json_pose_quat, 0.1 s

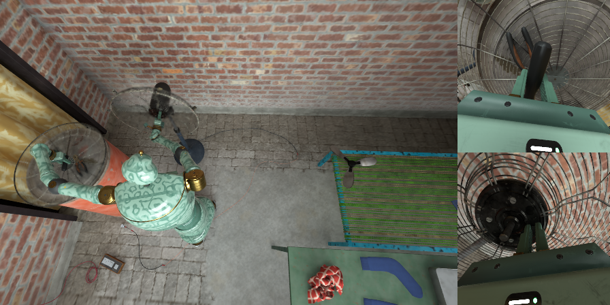R 711 18 1057, 98 -22 3, -11 -35 93, 9. L 403 684 1083, 0 0 -100, 1 100 0, 26. Base. Camera -298 -416 2359, 40 -3 -91, -17 -99 -4
{"right": {"position": [0.711, 0.018, 1.057], "rotation": [0.468, 0.614, 0.326, 0.546], "gripper": 0.009}, "left": {"position": [0.403, 0.684, 1.083], "rotation": [0.002, -0.005, -1.000, 0.001], "gripper": 0.026}, "base": [0.000, 0.000, 0.000]}

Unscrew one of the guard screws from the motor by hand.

{"right": {"position": [0.711, 0.018, 1.060], "rotation": [0.584, 0.518, 0.457, 0.425], "gripper": 0.000}, "left": {"position": [0.402, 0.684, 1.084], "gripper": 0.000}}
